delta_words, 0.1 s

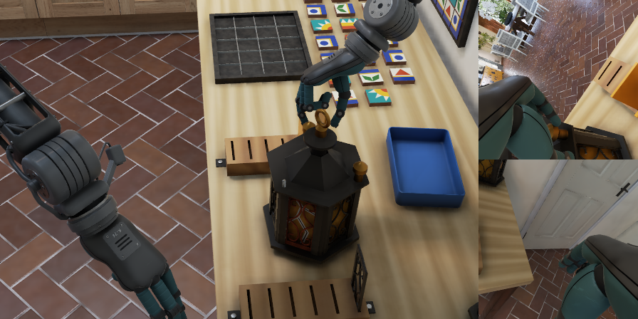R -125 747 511, 1 100 0, 77 -1 -63, 96, tips 15 -12 123, 21 106 124, 4 106 125, -13 107 122. L 150 756 899, -2 93 -38, 100 0 -6, 23, tips 15 -21 124, 15 -74 125, 6 -43 74, -10 -40 66. Base. Camera 1752, 0 69 72, 100 0 0

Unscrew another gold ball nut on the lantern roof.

R right 0 L left 3 near 21 tipaway 0 close 1t499501500i500502500m500500500r500500500 B500500500
